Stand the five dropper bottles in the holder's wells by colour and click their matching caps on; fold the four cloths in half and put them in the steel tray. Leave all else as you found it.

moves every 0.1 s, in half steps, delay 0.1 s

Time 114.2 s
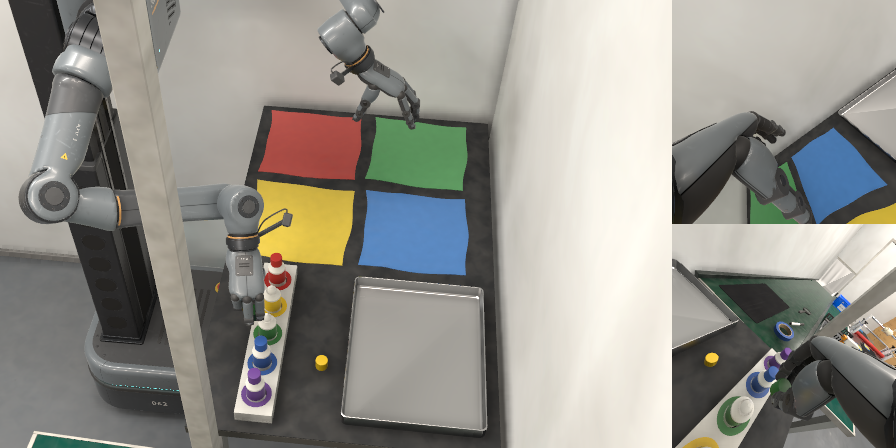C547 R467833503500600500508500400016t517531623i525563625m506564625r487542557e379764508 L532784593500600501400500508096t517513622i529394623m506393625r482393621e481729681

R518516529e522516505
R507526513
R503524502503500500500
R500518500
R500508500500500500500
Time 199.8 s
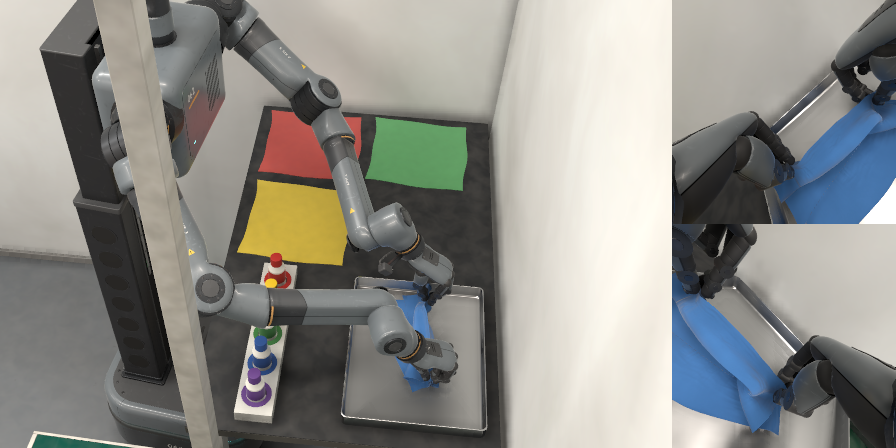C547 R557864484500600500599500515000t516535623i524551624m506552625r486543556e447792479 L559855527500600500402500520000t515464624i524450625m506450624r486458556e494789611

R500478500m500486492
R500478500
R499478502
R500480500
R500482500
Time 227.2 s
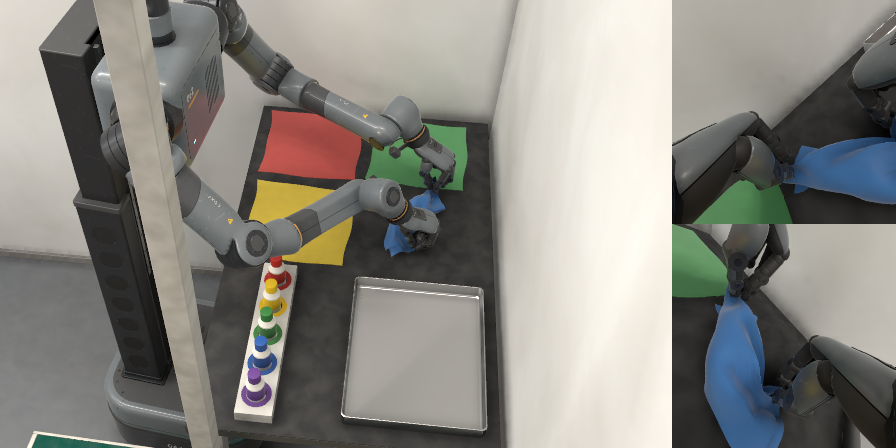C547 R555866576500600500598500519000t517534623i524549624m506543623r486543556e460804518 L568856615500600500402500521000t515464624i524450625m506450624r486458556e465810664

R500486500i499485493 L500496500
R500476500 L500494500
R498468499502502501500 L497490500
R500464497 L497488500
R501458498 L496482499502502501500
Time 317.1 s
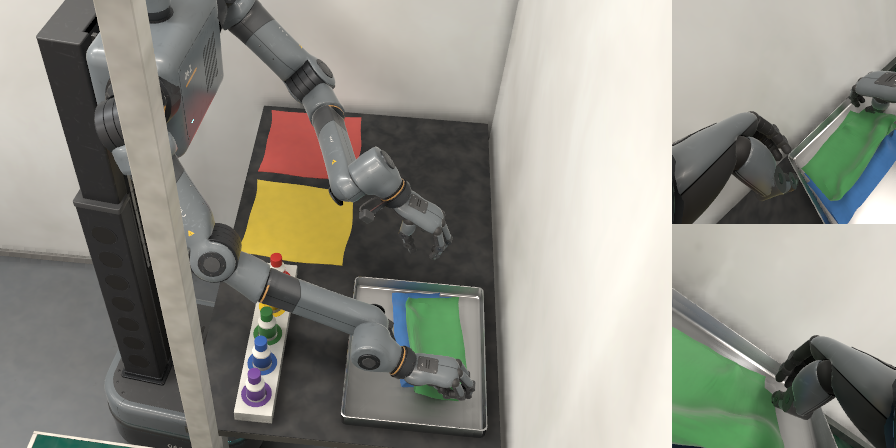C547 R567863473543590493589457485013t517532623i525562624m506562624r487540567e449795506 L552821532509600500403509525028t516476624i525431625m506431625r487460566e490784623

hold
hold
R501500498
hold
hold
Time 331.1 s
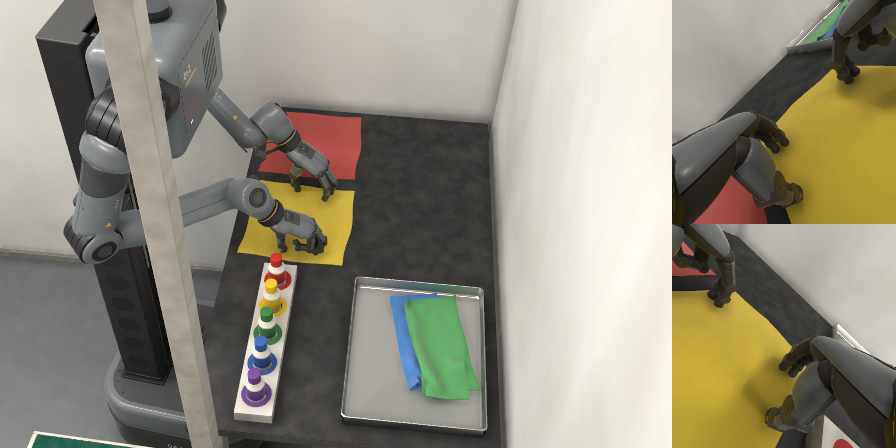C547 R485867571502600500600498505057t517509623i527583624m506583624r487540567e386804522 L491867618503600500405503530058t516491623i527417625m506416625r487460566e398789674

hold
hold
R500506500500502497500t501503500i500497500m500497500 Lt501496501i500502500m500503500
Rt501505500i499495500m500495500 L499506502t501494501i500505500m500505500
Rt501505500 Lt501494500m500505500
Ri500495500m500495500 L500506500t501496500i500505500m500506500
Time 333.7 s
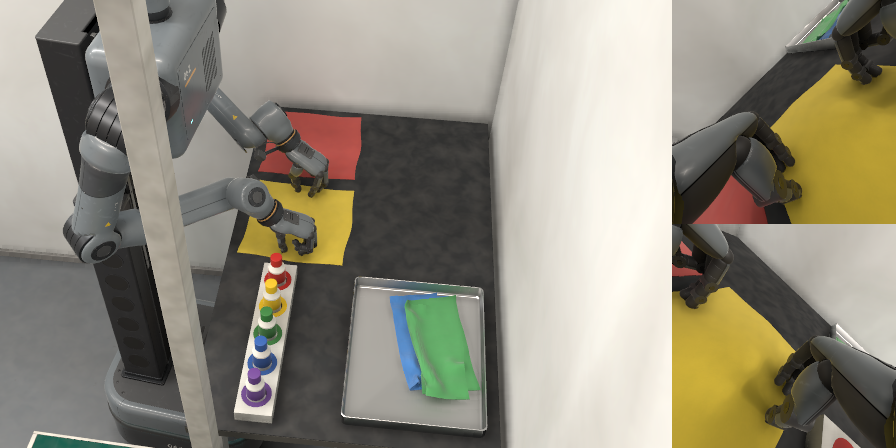C547 R485866571502600500600498504025t516511624i524554625m506549625r487540567e386804522 L491867618502600500405502530003t517475622i523456622m506456621r487460565e398789674

Ri500495500 L504506501t503476493i499510496m500509496r500500497
R503500500500500500500i500495499 L500500500500500500500t500503503i500496502m500494505r500500503
R500500500t501512500i500498499m500498499 L500500500t500497500i500499500m500496503r500500503
Rt501513499i500499499m500498499r500500498 Lt502485497i500504498m500501500r500499500
R500502500i500499500r500500497 Lt503474490i499511494m500509494r500500497
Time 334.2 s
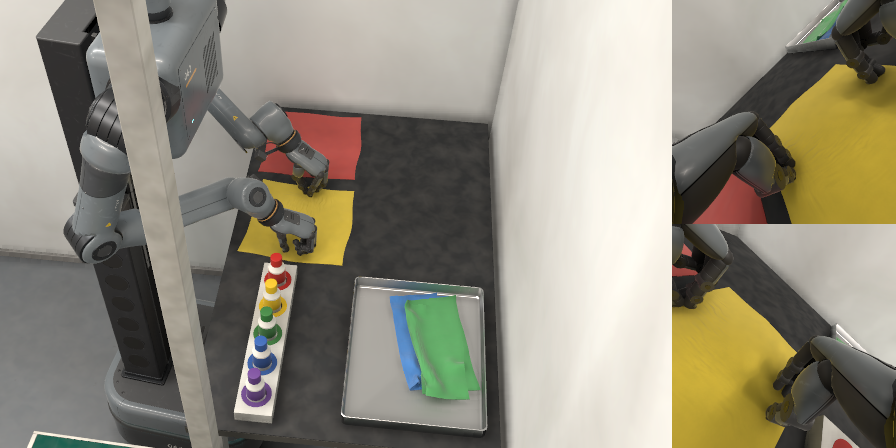C547 R485866571502600500600498504014t517517624i524549624m506546624r487540566e386804522 L491867618502600500405502530000t517467622i523457622m506457622r487460565e398789673

Rt500508499 Lt503475491r500500497
Rt500511498i500495498m500497498r500500497 Li499510495r500500497
R503496500t500503501i500501500m500501501r500500503 L503498500m500507496r500500497
R503492500t500507501i500501500m500502501 L503492500
R503488500t500504501i500502501 L503486500t503478491r500500497
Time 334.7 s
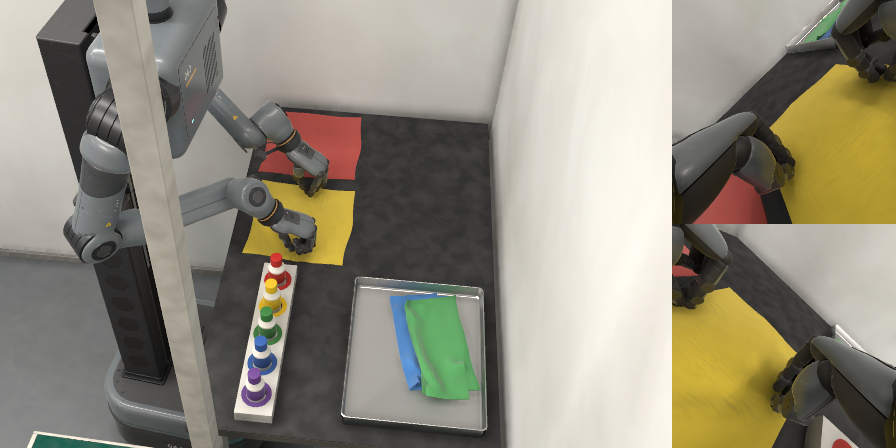C547 R485866571502600500600498504003t517527623i524548624m506546624r487540566e386804522 L491866618503600500405502530000t516463622i523454623m506458622r487460560e398789674

R503484500t500507500 L503484500
R503482500t500507500 L503482500r500499498
R503482500t500506500i500503501m500504500 L503482500t503480492i499508495m500502496r500499498
R504482501t500506500 L503482500t502488495i500503497m500499498r500499497
R504482501t500506500 L506482499t501496499i500499500m500495501
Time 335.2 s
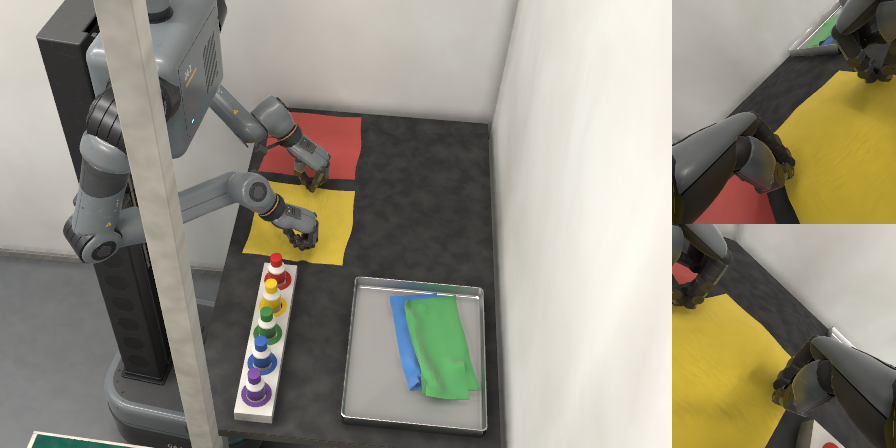C547 R486861571502600500600498504000t517536624i524550625m506550624r487540567e386804522 L492861618503600500405503530000t517462622i524453623m506456621r487459557e398788675

R503482500t500506500i500501500 L506484499t500504501i500497501m500494503r500499498
R503486500t500505498i500498499m500498499 L503486500i500498501r500499501
R503488500t502515494i499492496m500494496r500500497 L501488498r500500503
R503490500t502519492i499489495m500491495 L503490500t501494498i500503499m500502499r500501505
Rt502512496i499493497m500495498r500500497 Lt502483493i499509496m500508495
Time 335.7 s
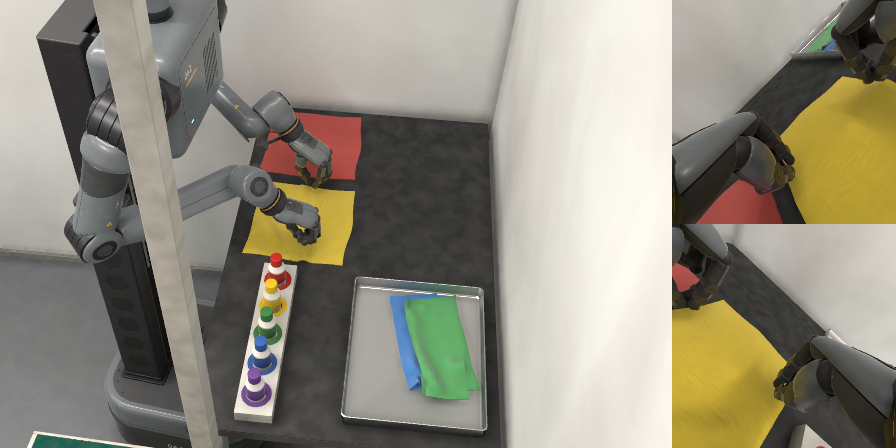C547 R487857571502600500600498504000t517541623i524551624m506549623r487540565e386804523 L493858618503600500405503530000t517465623i524450624m506450624r487458557e399787676

Rt501503499i500498499m500500501r500500497 Lt503478490i499512494m500511493r500500501
Rt500500499i500499500m500501501r500500497 Lt502486494i499508496m500506496r500499497
Rt500501499m500501500r500500497 Lt501495498i500503498m500501499r500499497
Rr500501498 Lt500502500i500500499m500498501
R497502500t500497501i500504501m500506501r500501500 L497502500t500507501i500494501m500492502r500501501
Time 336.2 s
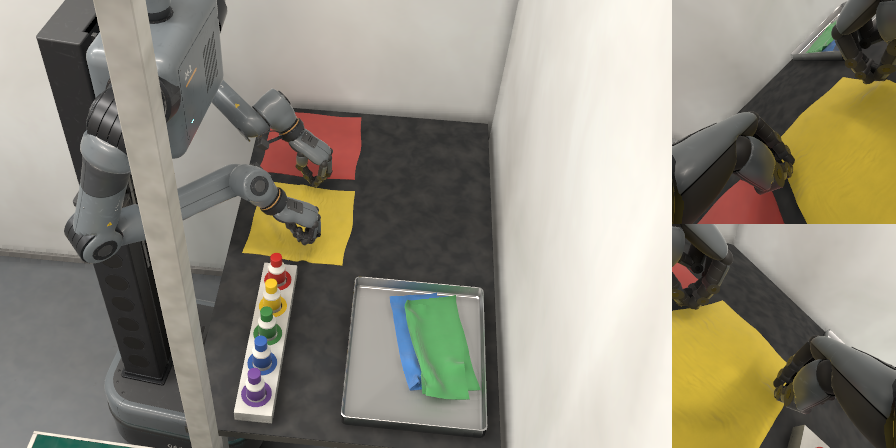C547 R487857571502600500600498504000t517540623i524552625m506549624r487540561e386804523 L493858618503600500405503530000t517461621i524450623m506453622r487458557e399787677

R494504501t500483502i502520503m500520503r500500503 L494504501500500503500t499519503i502482503m500478504r500501505
R494506501500500503500t500474501i503528500m500532502r500499506 L494504501t499526503i502473503m500469503r500502508
R496508499t500474500m500523499 L497504500t500524502i503473501m500477501r500501508
R496508499t500484499i501512498m500516498 L496506502i502483499m500483499
R494506501i501507499 L494506501500500503500t501506499i501491498
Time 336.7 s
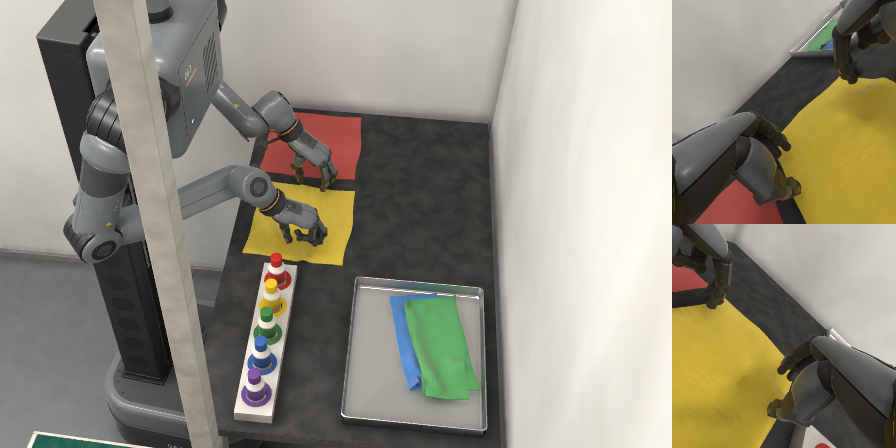C547 R486859571501600500600499504050t517513624i526579625m506579625r487540566e385804523 L492859618501600500405501530052t516489624i527420626m506422625r487460566e399787677

R494506501499500502500 L494506501
R494506501500500503500m500501500 L496504499
R496506502 L496504499t500499501i500501500
R496506499 L494506501500500503500i500501500
R496506499499500502500 L496506502
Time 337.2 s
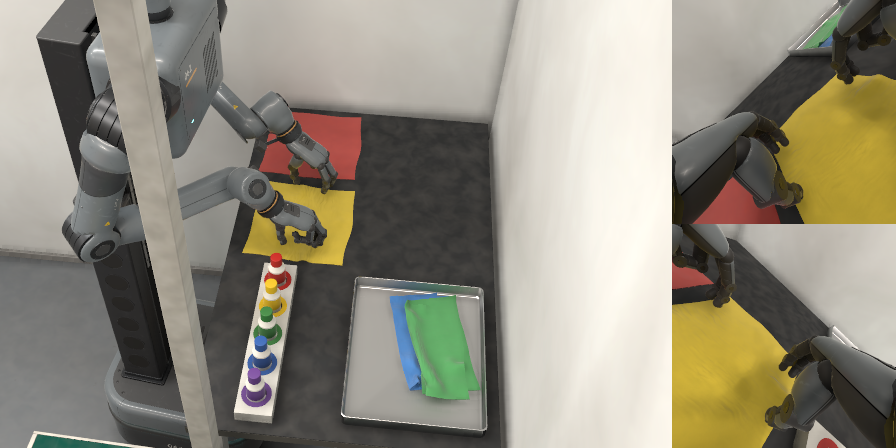C547 R484860572500600500600500504056t516510623i527583625m506583624r487540566e385804523 L491860618500600500405500530057t517490623i527417625m506417625r487460566e398787676

R494506501 L497506500
R496508502 L497506500
R497508500502500501500 L494506501502500501500
R497508500 L497506500500500503500
R497508500 L497508500
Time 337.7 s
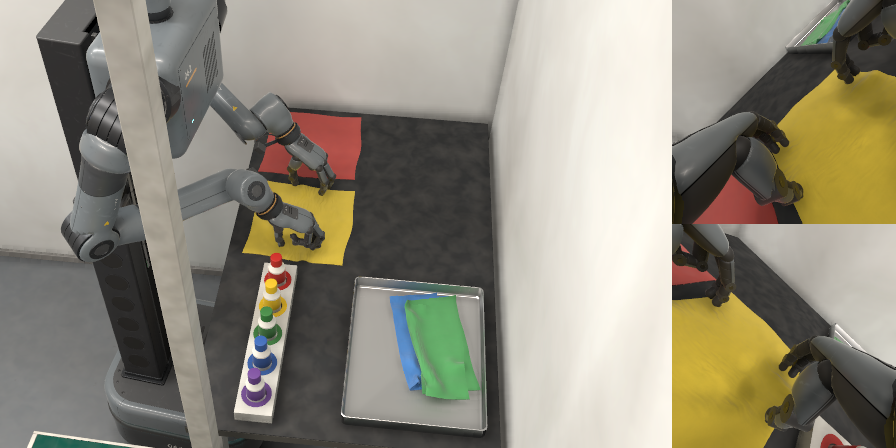C547 R483862572499600500600501504056t516510623i527583625m506583624r487540566e384804523 L489862619498600500405498530056t517489624i527417625m506417625r487460566e398787676

R498508499499500502500 L499508502
R498508499 L500508500
R500508500 L500508500
R500508500 L500508500
R500506500 L500508500502500501500
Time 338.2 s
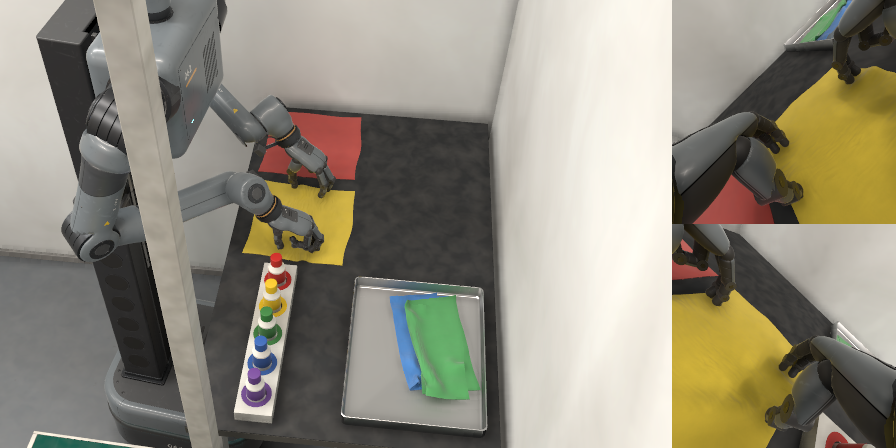C547 R483865572498600500600502504056t516510623i527583625m506583624r487540566e385804523 L489864619498600500405498530055t517489624i527417625m506417625r487460566e399787676

R500506500 L500506500
L500504500
hold
R500500500502500501500
hold
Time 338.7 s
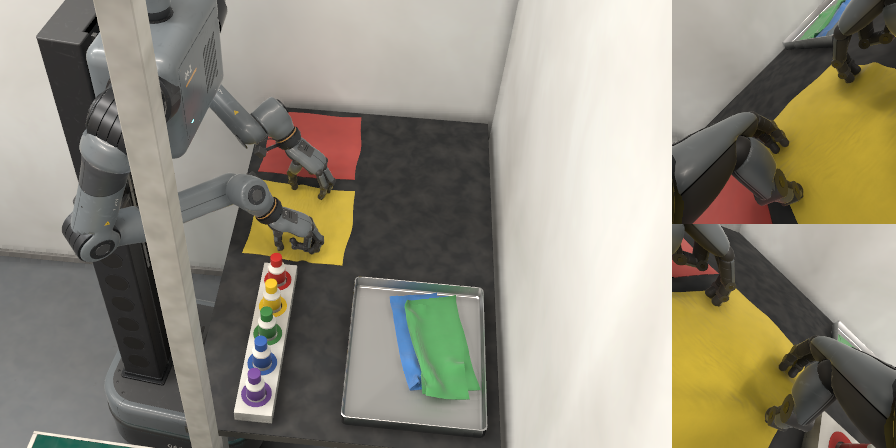C547 R483866572498600500600502504056t516510623i527583625m506583624r487540566e385804523 L489865619497600501405497530055t517489624i527417625m506417625r487460566e399788676

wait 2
R500502500 L498502499
R500506500 L498506499
R500508500 L500508500
R500508500 L500508500
R500508500 L500508500
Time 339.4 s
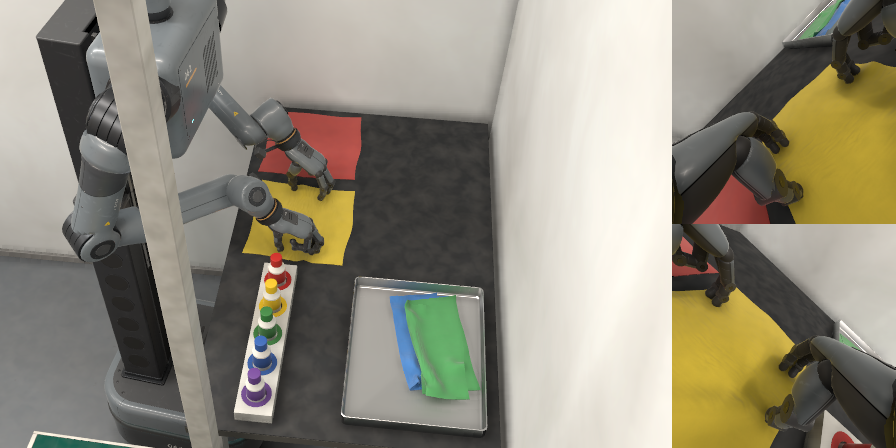C547 R483866572498600500600502504055t516510623i527582625m506583624r487540566e385804523 L489867619497600501405497530055t517489624i527417625m506417625r487460566e399788675

R500508500 L500508500
Ri500501500 L499508502
L499508502
Ri500502500m500501501 Li500499500
R498508499
Rm500502501
Ri500502500
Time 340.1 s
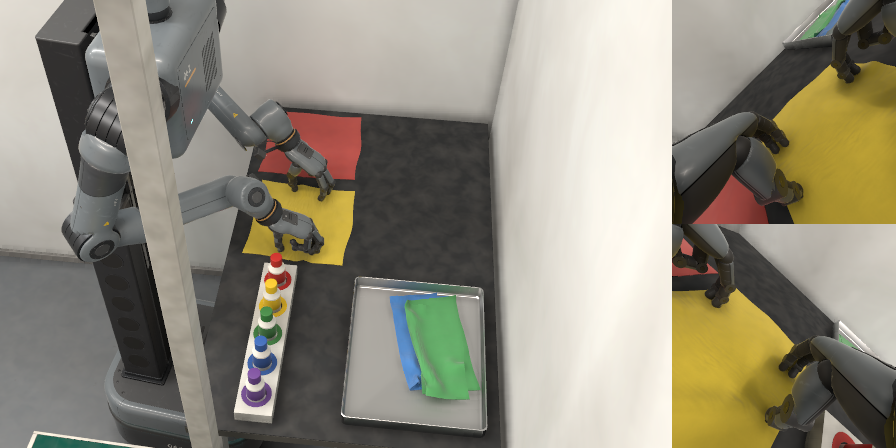C547 R483867572499600500600501504055t516510623i527582625m506582624r487540566e385804523 L489867619499600501405498530055t517489624i527418624m506418624r487460566e399788675

Lm500498501
Ri500503500
Rm500502501
R500508500499498502500 L499508502500500500500
R500508500498498499500 L499508502498500499500i500498501
R500508500500500500500m500503501 Lm500498502
Lt500501499i500499500
R500508500i500499500 Li500500499m500498501
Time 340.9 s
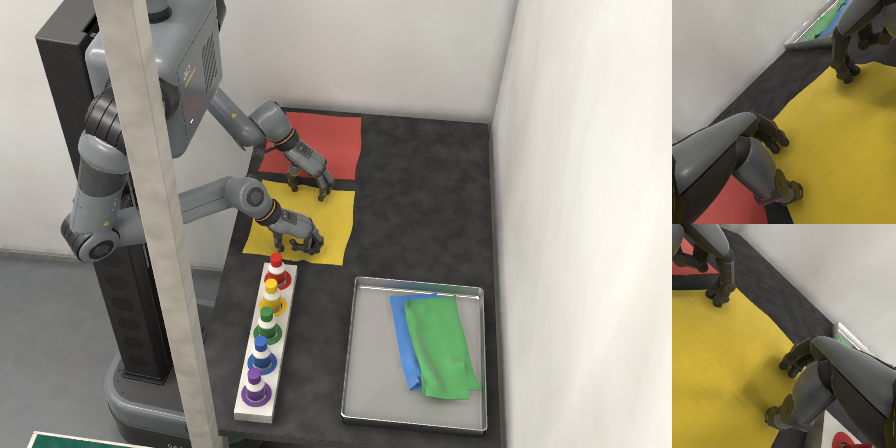C547 R483867572500600500600500504056t517510623i527585625m506582624r487540566e385804523 L489867619500600500405500530055t517489624i527416625m506418625r487460566e398788674

hold
Ri500498500 Li500501500m500497501
Rm500504501
Rt500502500i500498500m500500501 Lt500498500i500502500m500500501
Rt500508500i499493500m500493500 Lt500492500i499507500m500507500
Rt500512500i499488500m500488500 Lt500487500i499512500m500512500
Rt500512500i499488500m500488500 Lt500488500i499512500m500512500
R497510500t501499500i499488500m500501500 L496510502t500490500i499512500m500499500
